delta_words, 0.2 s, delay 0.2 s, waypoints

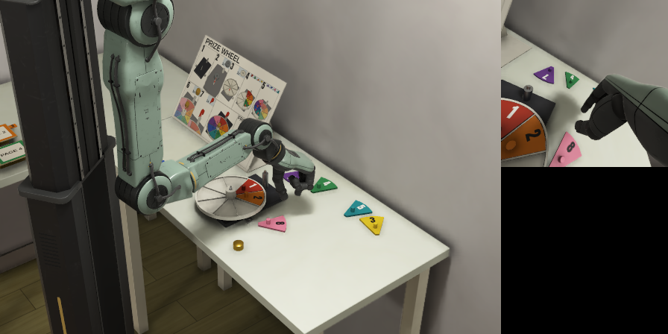R 107 1290 1764, -1 100 0, 89 1 46, 9, tips 19 35 149, 21 77 150, 9 50 87, -14 48 80. Base. Camera 1367, 0 56 83, 100 0 0

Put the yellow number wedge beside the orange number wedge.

R right 88 down 6 near 24 tipnear 1 cw 26 open 1t500500500i500501500m499501501r500500499 B501500500
